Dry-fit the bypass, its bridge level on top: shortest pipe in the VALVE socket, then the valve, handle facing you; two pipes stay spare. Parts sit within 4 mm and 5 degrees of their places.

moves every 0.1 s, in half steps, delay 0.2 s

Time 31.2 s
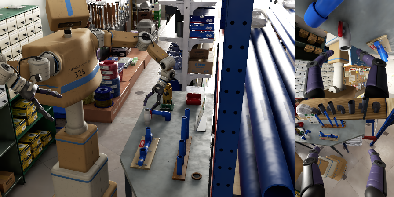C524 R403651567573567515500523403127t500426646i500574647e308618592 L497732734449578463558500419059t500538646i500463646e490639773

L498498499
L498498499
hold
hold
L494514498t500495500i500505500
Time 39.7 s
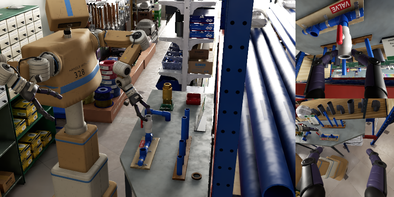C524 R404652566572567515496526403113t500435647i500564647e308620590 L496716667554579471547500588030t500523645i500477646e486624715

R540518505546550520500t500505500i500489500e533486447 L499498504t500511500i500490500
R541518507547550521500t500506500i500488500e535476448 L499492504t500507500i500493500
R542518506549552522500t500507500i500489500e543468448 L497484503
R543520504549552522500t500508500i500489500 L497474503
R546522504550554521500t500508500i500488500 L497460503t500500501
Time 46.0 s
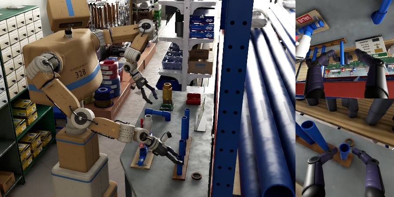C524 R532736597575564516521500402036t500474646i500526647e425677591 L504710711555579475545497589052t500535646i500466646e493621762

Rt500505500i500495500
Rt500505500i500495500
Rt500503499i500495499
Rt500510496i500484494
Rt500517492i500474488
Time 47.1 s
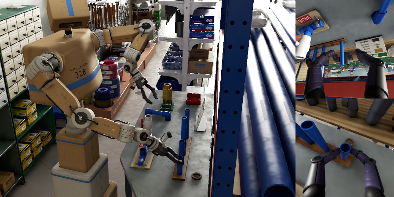C524 R532736597575564516521500402021t500482645i500519646e425676591 L504710711555579475545497589052t500535646i500466646e493621762

Rt500497500i500503500
Rt500495499i500505499
Rt500494500i500505500
Ri500504500
hold
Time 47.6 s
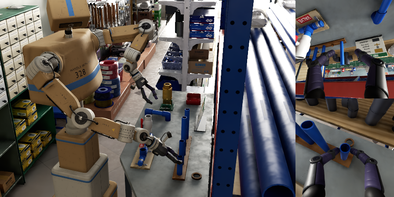C524 R532736597575564516521500402029t500478645i500523646e425676591 L504710711555579475545497589052t500535646i500466646e493621762

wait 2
R499498502t500505500i500495500
R500498503
hold
Rt500505500i500495500
Ri500495500
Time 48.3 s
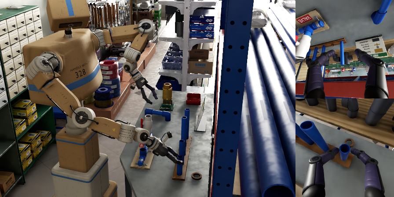C524 R533736597575564516521500402029t500478646i500523646e425676592 L504710711555579475545497589052t500535646i500466646e493621762

Rt500501500i500499500
Rt500507497i500488496
Rt500514494i500478491
Rt500519492i500472487
hold
Rt500516494i500476490
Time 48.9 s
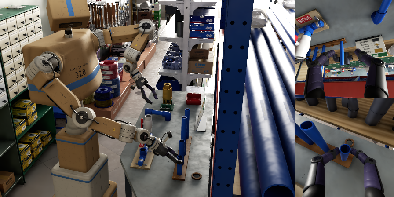C524 R533736598575564516521500402022t500481646i500519646e426676592 L504710711555579475545497589052t500535646i500466646e493621762

Rt500510496i500484494
R497494500t500510497i500485495
R497482500t500516494i500477490
R496462502t500518493i500475489
R492432506i500474489e485500477
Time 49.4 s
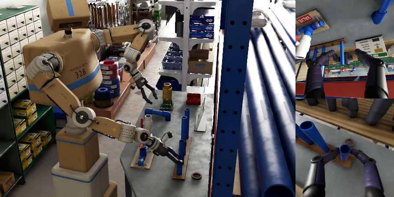C524 R533736597575565516521500402022t500481646i500519646e426676592 L504710711555579475545497589052t500535646i500466646e493621762

R487412515500504500500e479504475
R473414545498512499500t500519492i500471487e469524493
R456428578500518500500t500523489i500466483e465540518
R451436594501520498500t500526487i500462479e472538531
R450440599501518498500t500530484i500458474e484530536
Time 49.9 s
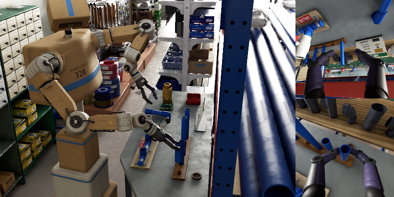C524 R529719604576564511515499401021t500482646i500519646e420679588 L504710711555579475545497589052t500535646i500466646e493621762

R451442597500514500500t500533481i500454469
R452440596500512500500t500535479i500451465
R452438596500510500500
R450438596
R448438592500504500500
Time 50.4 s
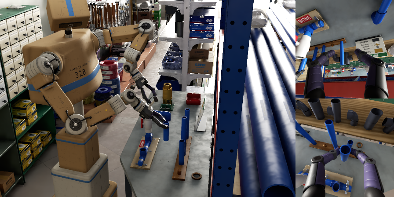C524 R516701630577564500501499400019t500483645i500518646e416687598 L504710711555579475545497589052t500535646i500466646e493621762

R445440592
R444450594500496500500
R445466595500492500500
R452486590500490500500
R463504573500490500500
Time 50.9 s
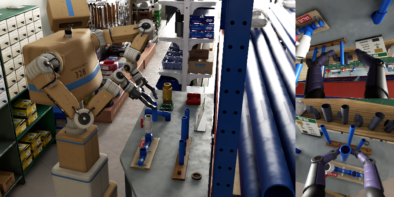C524 R503689652577563500501499400019t500483645i500518646e421685605 L504710711555579475545497589052t500535646i500466646e493621762

R474508551502492501500
R482506532502494501500t500529484i500456472
R489502514t500524488i500462479
Rt500518492i500470485
Rt500516494i500474489
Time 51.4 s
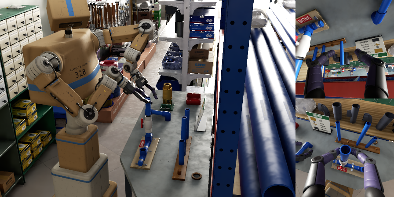C524 R496690667577563505507499400019t500483645i500518646e424683610 L504710711555579475545497589052t500535646i500466646e493621762

Rt500516494
hold
hold
hold
R497498497
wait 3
R497500497
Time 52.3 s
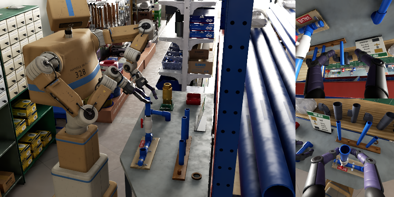C524 R496690667577564505507499400021t500482646i500518646e424683610 L504710711555579475545497589052t500535646i500466646e493621762

R497504495
R497506495
R498506496
R497506497
R496506499
R496506499
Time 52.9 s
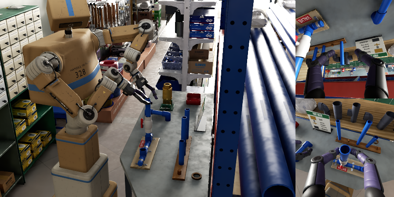C524 R496692666577564505507499400021t500482646i500518646e424683609 L504710711555579475545497589052t500535646i500466646e493621762

R497506497
R497508497t500519492i500472487
R498508499t500523490i500467483
R498506499t500526487i500462479
R497506497t500523490i500467483
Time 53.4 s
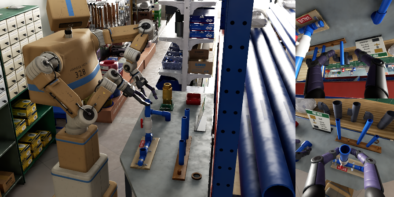C524 R496694666577563505507499400021t500482645i500518646e424683607 L504710711555579475545497589052t500535646i500466646e493621762

Rt500526487i500462479
Rt500529484i500458474
Rt500532481i500455469
Rt500535479i500451465
hold
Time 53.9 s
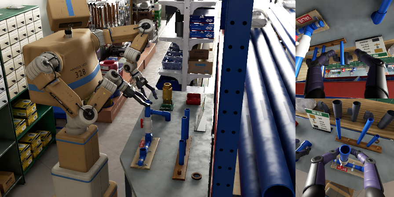C524 R496695666577563505507499400020t500483645i500518646e424683606 L504710711555579475545497589052t500535646i500466646e493621762

Rt500519492i500471487
Rt500499500i500499500
R496498499t500498500i500502500
Rt500496500i500504500
R498498499t500495500i500505500
Rt500493500i500505500
